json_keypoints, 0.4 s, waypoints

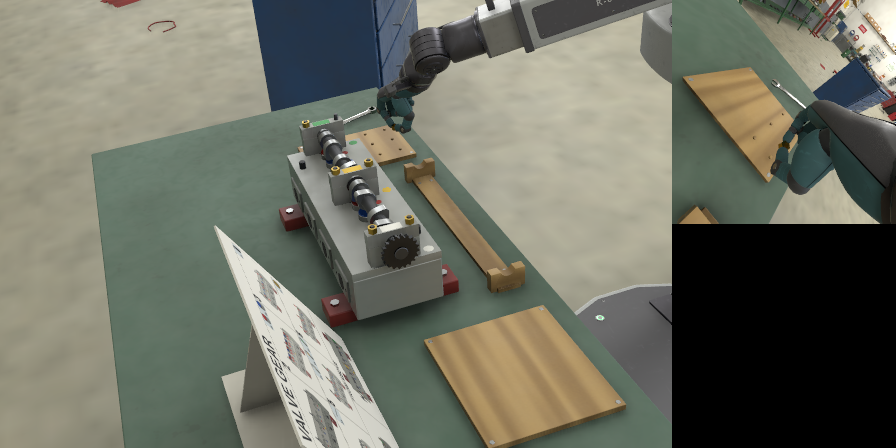R 552 -304 35, -1 -1 -100, 27 -96 0, 0, tips 18 36 104, 19 59 104, 7 32 75, -8 28 68, -16 30 59. Base. Camera 1052 1185 850, -19 -81 -55, -95 30 -12
{"arm": {"points": [553.5, -302.9, 155.2, 549.7, -294.0, 35.2, 555.1, -313.2, 35.3], "thumb": [18.0, 35.7, 103.8], "index": [19.0, 59.1, 104.2], "middle": [6.7, 32.3, 74.7], "ring": [-7.9, 28.0, 68.1], "little": [-16.1, 30.3, 58.7]}, "base": [0.0, 0.0, 0.000]}

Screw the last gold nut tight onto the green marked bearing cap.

{"arm": {"points": [565.0, -294.6, 195.0, 559.4, -286.8, 74.9, 570.3, -303.6, 75.0], "thumb": [18.5, 38.9, 101.8], "index": [20.0, 53.1, 101.2], "middle": [6.7, 31.9, 70.5], "ring": [-8.0, 28.3, 64.9], "little": [-16.1, 31.2, 57.2]}, "base": [0.1, 0.0, 0.000]}
